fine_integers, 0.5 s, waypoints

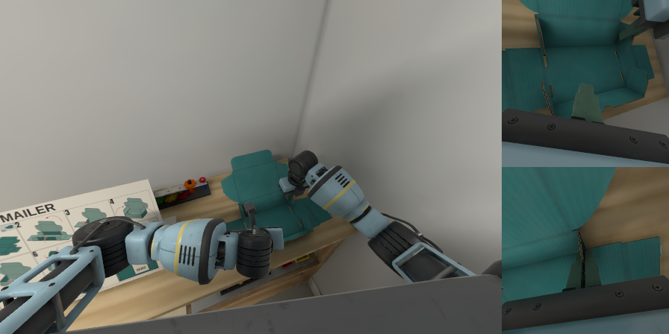R 542 -215 49, 13 2 -99, 23 -97 1, 2. L 383 -86 97, 58 -27 -77, -18 -96 21, 0. Base. Head -6 43. Camera 134 -9 616, 73 -8 -68, -11 -99 0
54186,-21462,4933,-31048,-3590,-2045,224,38338,-8629,9703,27308,-1455,9102,0,0,0,0,-1090,7509

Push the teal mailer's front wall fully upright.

54277,-21392,4994,-31005,-3518,-1986,0,34228,-12947,9598,25235,-4162,7697,9,16,-2,1,-1091,7509
